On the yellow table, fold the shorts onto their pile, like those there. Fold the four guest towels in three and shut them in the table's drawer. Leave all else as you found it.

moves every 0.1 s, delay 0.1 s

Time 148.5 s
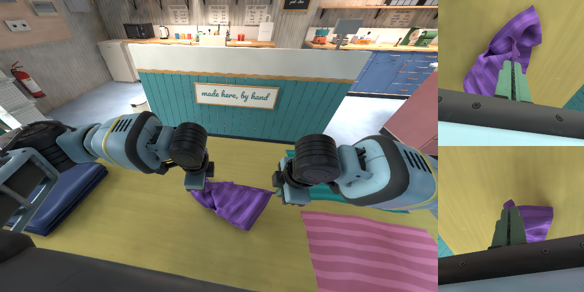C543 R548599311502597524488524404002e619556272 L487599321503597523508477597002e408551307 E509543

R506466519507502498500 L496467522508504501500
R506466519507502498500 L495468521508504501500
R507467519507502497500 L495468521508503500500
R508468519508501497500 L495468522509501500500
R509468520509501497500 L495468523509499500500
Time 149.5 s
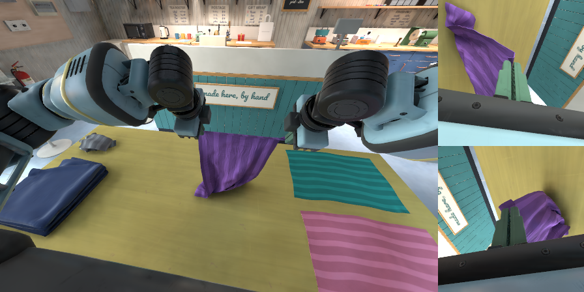C543 R552563333506584553488554416002e616539275 L487563343510585552513447584002e407534306 E509543

R510469524509502497500 L499468526509498500500
R510468524509502497500 L499469526509498500500
R509468525509502497500 L499469527510498500500
R509469525509502497500 L500469527510498500500
R510469526509502497500 L501470528509498500500
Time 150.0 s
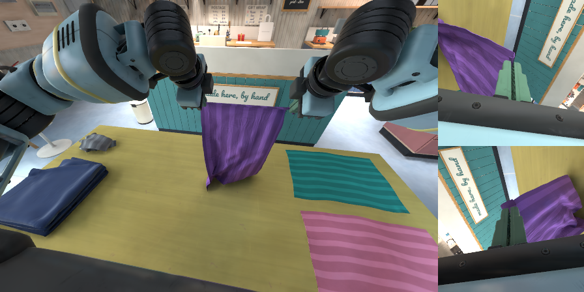C543 R554546346508574567489567427002e613532276 L489546356511574566512433573002e410528306 E509543

R510469526509502497500 L502470528509499500500e506487499
R509469527509501497500 L502469529510499499500
R509469528509501497500 L502470528510498499500
R508469528509501498500 L502471528509498499500
R508475523508502498500 L502476524508498500500
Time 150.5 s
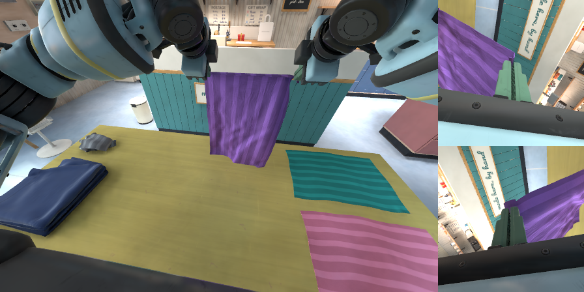C543 R556529360510562578491578438002e609526278 L492529370513562577510422562002e416522306 E509543

R506482516506502498500 L501484517506499500500
R505491509503501499500e500494498 L499492510
Re501496498
hold
hold
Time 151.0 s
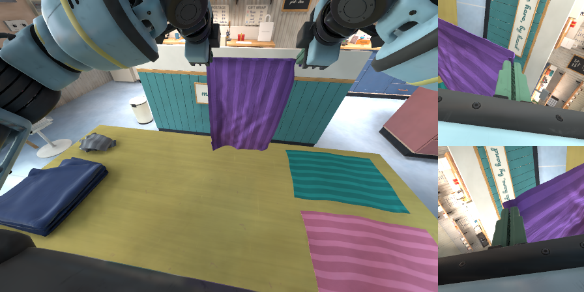C543 R557524364511558581492582443002e607524279 L493524375513558580510419557002e418521306 E509543

hold
hold
hold
hold
hold
